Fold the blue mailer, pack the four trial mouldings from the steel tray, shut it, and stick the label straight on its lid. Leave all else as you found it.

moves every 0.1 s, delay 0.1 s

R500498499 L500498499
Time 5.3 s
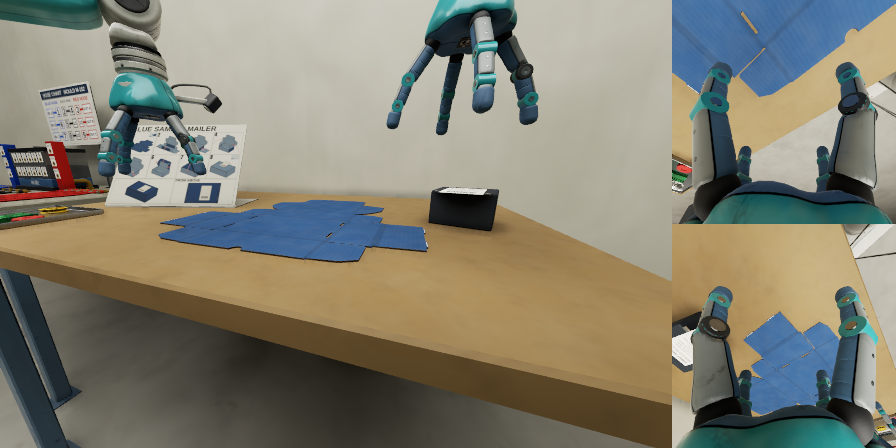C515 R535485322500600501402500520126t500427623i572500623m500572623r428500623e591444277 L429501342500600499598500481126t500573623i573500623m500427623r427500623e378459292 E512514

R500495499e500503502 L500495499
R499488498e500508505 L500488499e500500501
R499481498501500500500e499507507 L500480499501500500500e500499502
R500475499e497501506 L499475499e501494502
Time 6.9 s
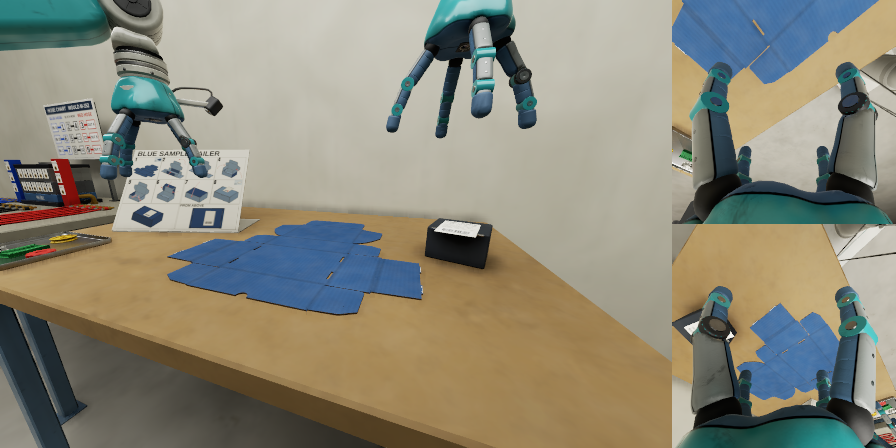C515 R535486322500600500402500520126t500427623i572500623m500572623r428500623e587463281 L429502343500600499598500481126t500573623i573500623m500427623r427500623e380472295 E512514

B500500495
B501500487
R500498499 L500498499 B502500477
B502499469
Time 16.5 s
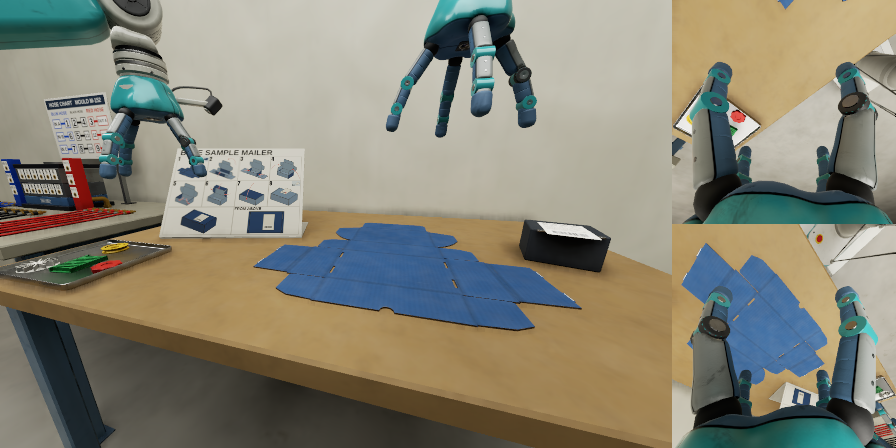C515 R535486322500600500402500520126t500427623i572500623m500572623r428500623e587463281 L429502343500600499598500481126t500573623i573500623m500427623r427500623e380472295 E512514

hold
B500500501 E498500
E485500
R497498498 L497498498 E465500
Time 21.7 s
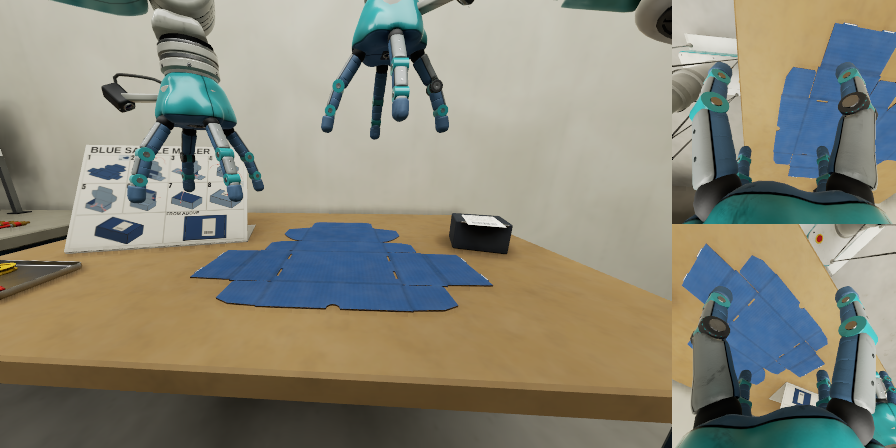C515 R515486327500600500400500500126t500427623i572500623m500572623r428500623e574463298 L457508325500600500425500567126t500573623i573500623m500427623r427500623e396454287 E500514

L502499498500506500500
hold
hold
L500499499500500500500
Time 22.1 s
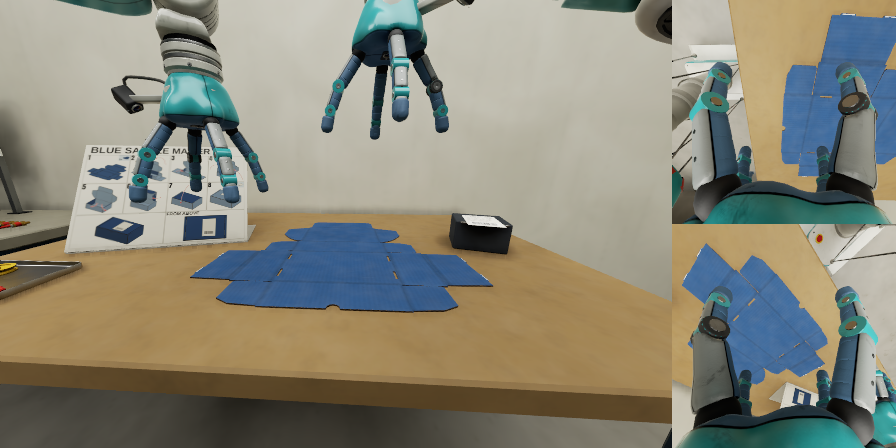C515 R515486327500600500400500500126t500427623i572500623m500572623r428500623e574463298 L458508325500600500429500571126t500573623i573500623m500427623r427500623e396454287 E500514

hold
L500498499
hold
hold
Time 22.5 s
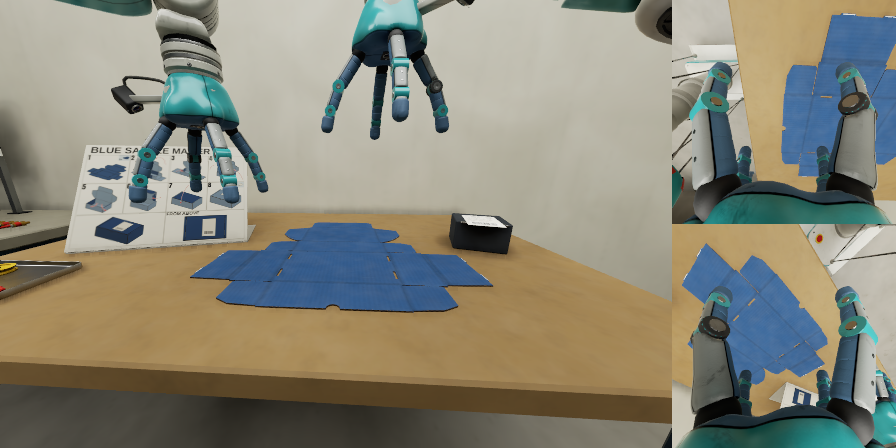C515 R515486327500600500400500500126t500427623i572500623m500572623r428500623e574463298 L458508325500600500429500571126t500573623i573500623m500427623r427500623e396454287 E500514

L500497499
hold
hold
L500498499
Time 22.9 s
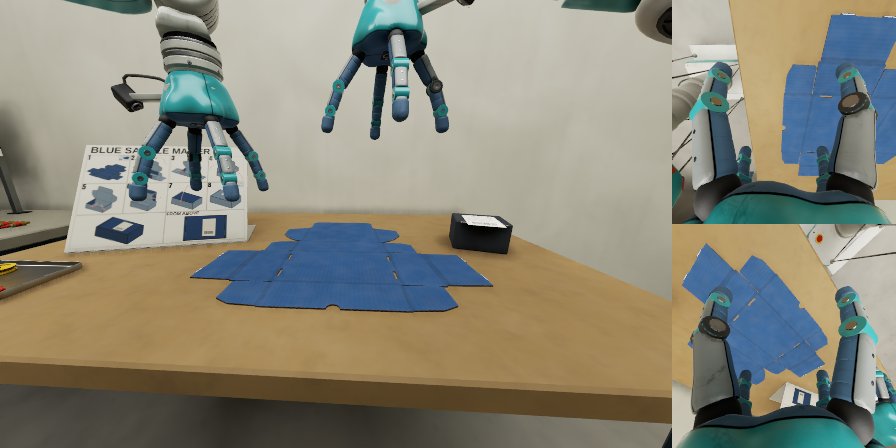C515 R515486327500600500400500500126t500427623i572500623m500572623r428500623e574463298 L458507325500600500429500571126t500573623i573500623m500427623r427500623e396454287 E500514

hold
Rt500501500i499500500m500499500r501500500 Lt500499500i499500500m500501500r501500500
R506505508503500500500t500509500i491500500m500491500r509500500e508499499 L499502509503497499500t500491500i491500500m500509500r509500500
R515516523507501500500t500512500i488500500m500488500r512500500e518492497 L498508526506492497500t500488500i488500500m500512500r512500500
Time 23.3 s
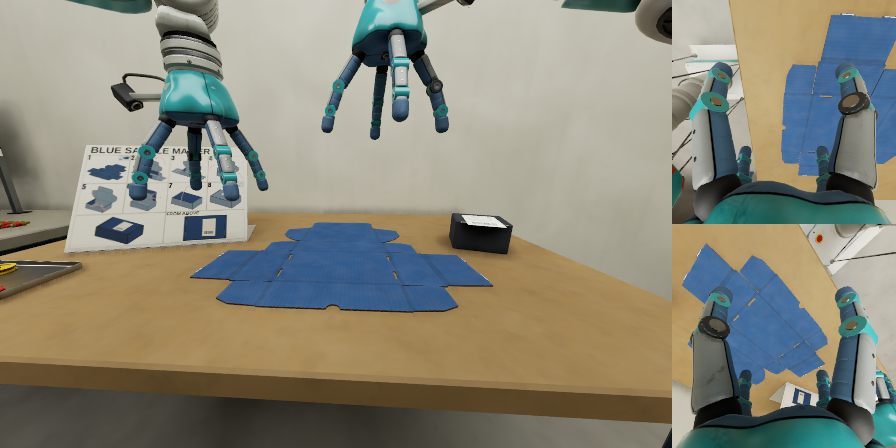C515 R517488330500600503400500500121t500432624i567500624m500567624r433500624e575463298 L457508328501600503427499568122t500568624i568500624m500432624r432500624e396454287 E500514

R521524533509501500500t500511500i489500500m500489500r511500500e523489495 L497513537509489496500t500489500i489500500m500511500r511500500
R523526536510501500500t500508499i490500499m500490499r510500499e519496497 L496514541510488496500t500492500i489500500m500511500r511500500
R523525536511500500500t500506500i489500500m500489500r511500500e516507499 L496513540510488496500t500494500i489500500m500511500r511500500
R523526536511500500500t500505500i489500500m500489500r511500500e514513500 L497513540510488495500t500495500i489500500m500511500r511500500
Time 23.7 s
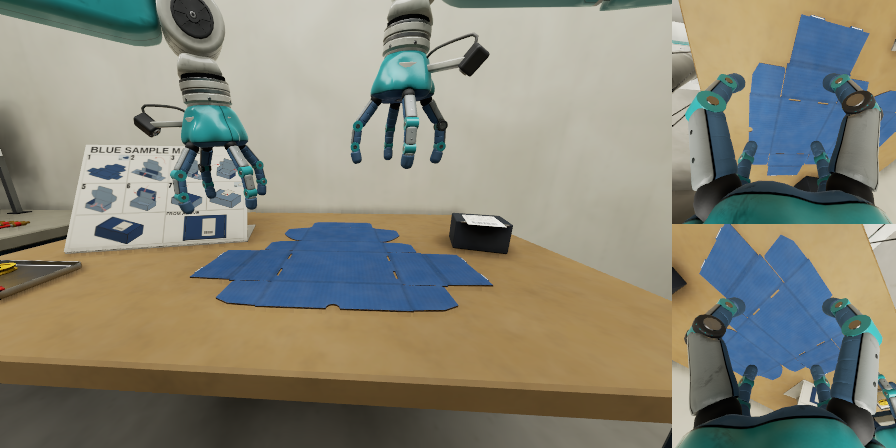C515 R525498344500599516400500501100t500443623i556500623m500556623r444500623e584462296 L456514344505599515417496556100t500557624i556500624m500444624r444500624e398459290 E500514

R523526535510501499500t500506500i495500500m500495500r505500500 L497514540510488495500t500495500i491500500m500509500r509500500
R522525535511501499500t500507500i496500500m500496500r504500500 L496514540510488496500t500494500i496500500m500504500r504500500
R522526535511501500500t500508500i496500500m500496500r504500500e509521500 L496513539510489496500t500492500i496500500m500503500r504500500
R522525536511501500500t500501500i491500499m500491499r509500499 L497513539510489496500t500499500i493500499m500507499r507500499
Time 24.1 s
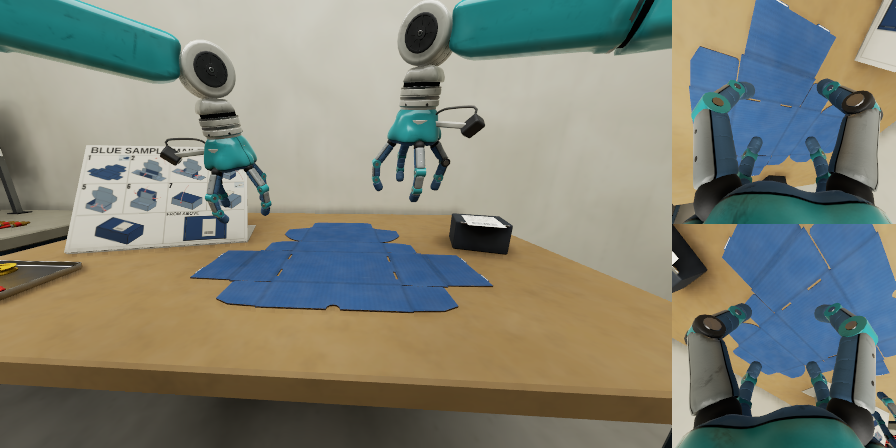C515 R536512363501595533400500503083t500451623i548500623m500548623r452500623e588469296 L454521364507595532408494538084t500549624i547500623m500452623r453500623e402465293 E500514

R522525535510501500500t500513499i473500495m500473495r527500495 L497513540510488496500t500487499i474500495m500526495r526500495
R521526535510501500500t500502500i499500500m500499500r501500500 L496513540510488495500t500498500i500500499m500501500r500500499e518514508
R522526535511501499500t500507500i495500500m500495500r505500500 L497513540510488495500t500492499i495500500m500506500r505500500e521513507
R522526535511500499500t500496500i513500502m500513502r487500502 L497513539510488496500t500503500i513500502m500487502r487500502
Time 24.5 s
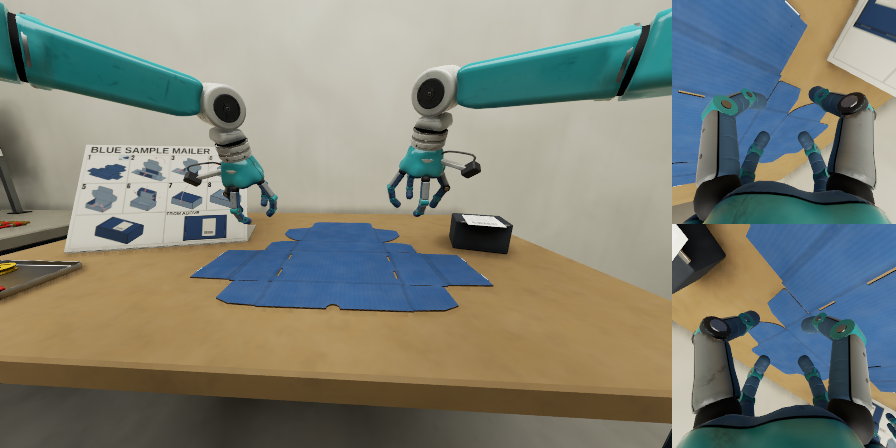C515 R544521377502590544400500504068t500457623i538500623m500538623r462500623e589477297 L453527380507590544403496522068t500544623i538500622m500462623r462500622e410470296 E500514

R522524535511500500500 L497513539511488496500
R522525535511501500500 L497513540510488496500m500492500
R516519526508501500500 L498510530508491497500
R508508511 L500504513
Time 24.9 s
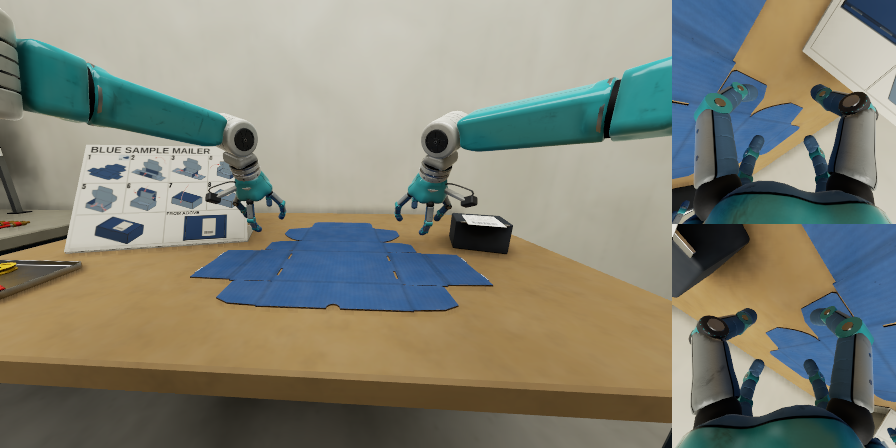C515 R553532391503583556400500505078t500454623i545500623m500545623r454500623e585484297 L451533396503583556400500506078t500546623i546500623m500454623r454500623e424479298 E500514

hold
hold
hold
hold
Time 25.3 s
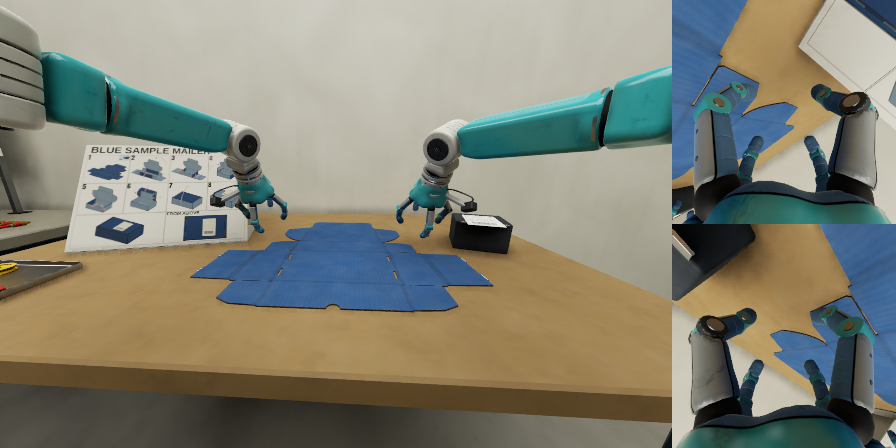C515 R553532392503582557400500505079t500454623i546500623m500546623r454500623e585485297 L451533397503582557400500505079t500546623i546500623m500454623r454500623e425480299 E500514

hold
R499496499
hold
hold
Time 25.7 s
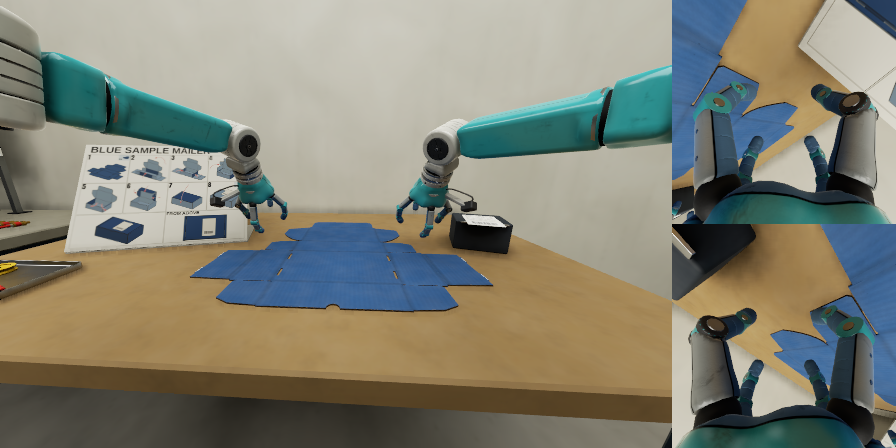C515 R553532392503582557400500505079t500454623i546500623m500546623r454500623e585484297 L451533397503582557400500505079t500546623i546500623m500454623r454500623e425480299 E500514

hold
R498507498 L501510498
R495515497501500499500 L501520498
R496518498 L501522499
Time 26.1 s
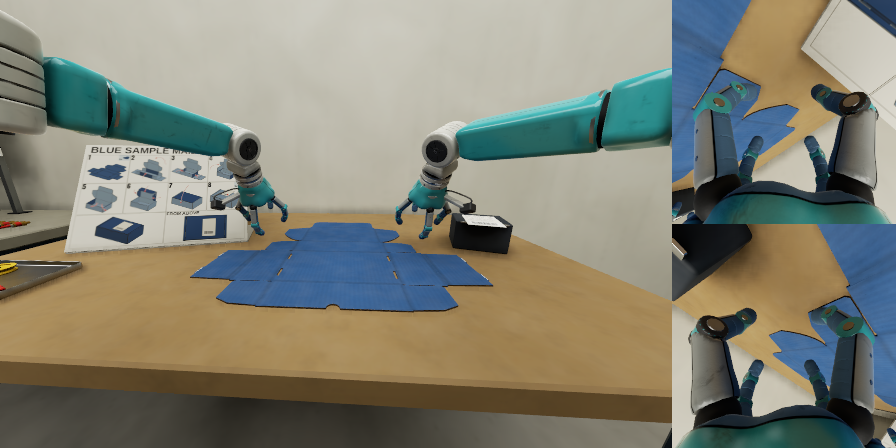C515 R552536392503582558400501505079t500454623i546500623m500546623r454500623e584486297 L451539396503582557400500505079t500546623i546500623m500454623r454500623e426482298 E500514

R498515499 L501516500
R501511499 L501512499
R501507498 L500507498
R500503495 L500502495
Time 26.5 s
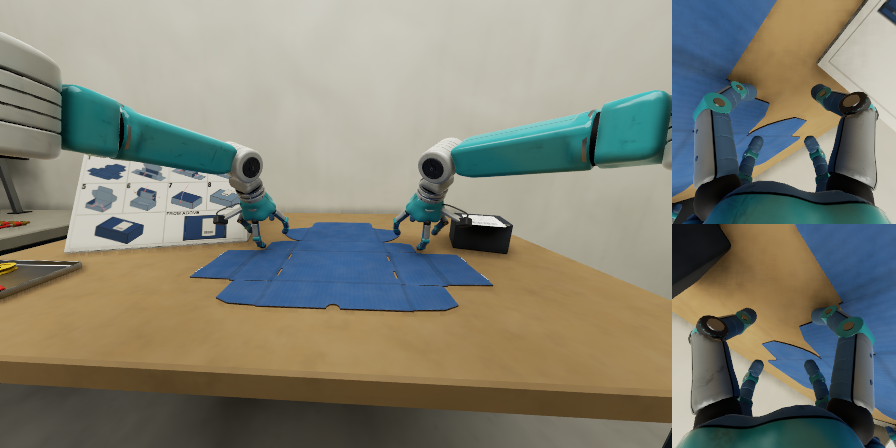C515 R552541391503582558400501505079t500454623i546500623m500546623r454500623e583489297 L452543396503582557400500505079t500546623i545500623m500454623r454500623e428486298 E500514

R501500491 L500500491
R501499486499500500500 L500500486
R501499482 L500499482499500500500
R500499479498500501500e519496495 L500499479498500500500i504500500e477489497
